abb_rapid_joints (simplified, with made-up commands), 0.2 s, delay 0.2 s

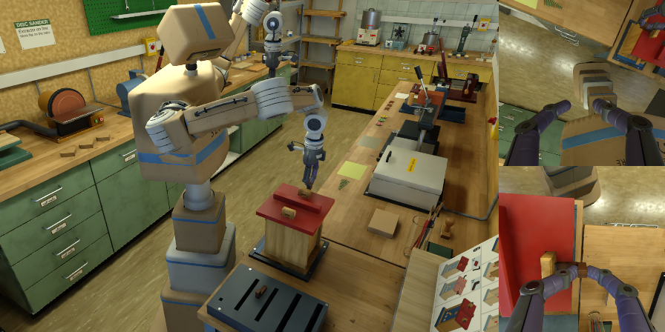R joints 113 3 -116 82 -65 25 102, 430 -92 186, 2 5 -100, 38 92 6, 5, tips 0 -11 144, 0 11 146. L joints 156 14 -105 106 -73 61 -88, 271 131 425, 0 0 -100, 0 -100 0, 30, tips 0 23 146, 0 -23 146. Torso joints 612. Base. Camera 353 -1064 813, -12 85 -51, 99 14 1
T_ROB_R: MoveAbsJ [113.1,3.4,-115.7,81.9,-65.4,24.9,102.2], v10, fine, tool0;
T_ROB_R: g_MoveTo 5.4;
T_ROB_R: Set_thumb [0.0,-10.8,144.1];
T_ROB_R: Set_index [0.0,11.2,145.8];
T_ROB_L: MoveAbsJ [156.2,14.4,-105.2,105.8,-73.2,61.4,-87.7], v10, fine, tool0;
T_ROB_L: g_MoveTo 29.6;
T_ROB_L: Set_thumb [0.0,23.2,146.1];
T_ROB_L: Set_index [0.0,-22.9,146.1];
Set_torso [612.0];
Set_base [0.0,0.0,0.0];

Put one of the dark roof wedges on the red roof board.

T_ROB_R: MoveAbsJ [113.2,4.3,-115.7,83.1,-65.6,24.7,102.4], v30, fine, tool0;
T_ROB_R: g_MoveTo 0.0;
T_ROB_R: Set_thumb [0.0,22.3,121.1];
T_ROB_R: Set_index [0.0,-38.7,100.8];
T_ROB_L: g_MoveTo 30.1;
T_ROB_L: Set_index [0.0,-23.6,146.1];
Set_base [0.2,0.2,0.0];
